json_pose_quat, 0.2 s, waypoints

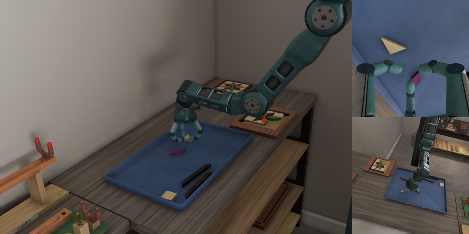R 581 -20 40, 1 5 -100, -70 71 3, 38, tips 0 -27 137, 23 13 137, -23 14 137. Base. Camera -191 1090 791, 53 -73 -43, -82 -57 -5
{"arm": {"position": [0.581, -0.020, 0.040], "rotation": [0.012, -0.377, 0.926, 0.020], "gripper": 0.038, "thumb": [0.000, -0.027, 0.137], "index": [0.023, 0.013, 0.137], "middle": [-0.023, 0.014, 0.137]}, "base": [0.000, 0.000, 0.000]}

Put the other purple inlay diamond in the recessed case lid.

{"arm": {"position": [0.579, 0.017, 0.036], "rotation": [0.009, -0.468, 0.884, 0.008], "thumb": [0.000, -0.028, 0.137], "index": [0.023, 0.014, 0.137]}}
